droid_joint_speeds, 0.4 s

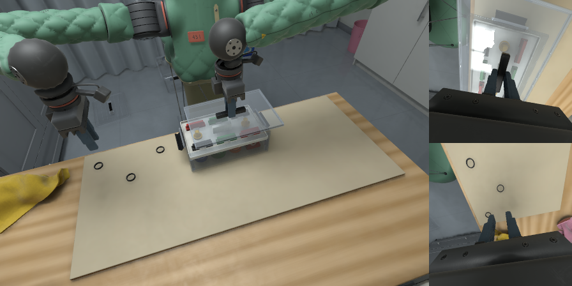R joints 120 66 -108 114 -76 94 -48, 671 -382 181, 0 0 -100, 100 9 0, 24. L joints 114 30 -102 118 108 -81 0, 610 -15 141, 0 0 -100, 100 8 0, 15. Torso joints 445. Camera 1120 -128 587, -66 7 -74, 19 98 -8

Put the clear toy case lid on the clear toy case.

[0.00, 0.00, 0.00, 0.00, 0.00, 0.00, 0.00, 0.78, -0.03, -0.13, 0.01, -0.07, 0.00, 0.01, 0.08, 0.92, 0.001]
